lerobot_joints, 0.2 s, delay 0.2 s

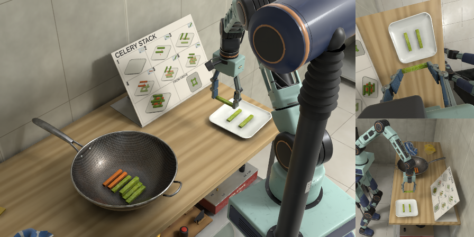R joints 7 41 -16 94 15 48 44, 533 -173 149, 0 1 -100, -96 -27 0, 80. Torso joints 413. Base. Camera -525 738 1204, 64 -43 -64, -56 -83 0
{"j1.pos": 7.4, "j2.pos": 40.7, "j3.pos": -16.4, "j4.pos": 93.6, "j5.pos": 14.8, "j6.pos": 48.3, "j7.pos": 44.1, "grip.pos": 58, "t1.pos": 413.0, "forward.pos": 0.0, "left.pos": 0.0, "turn_left.pos": 0.0}

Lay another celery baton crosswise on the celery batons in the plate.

{"j1.pos": 17.0, "j2.pos": 50.1, "j3.pos": -15.2, "j4.pos": 83.4, "j5.pos": 15.9, "j6.pos": 48.8, "j7.pos": 35.9, "grip.pos": 56, "t1.pos": 413.0, "forward.pos": 0.0, "left.pos": 0.0, "turn_left.pos": 0.0}
